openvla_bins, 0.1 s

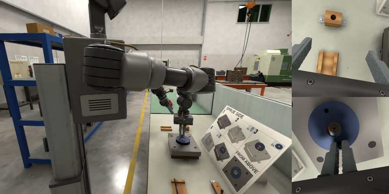R 227 233 830, 0 97 23, -99 -4 15, 8. L 205 106 1040, 57 81 11, -13 22 -97, 98. Base. Camera 515, 0 -97 -23

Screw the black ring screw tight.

128 128 128 128 172 139 0 128 128 128 128 128 128 228 128 128 128
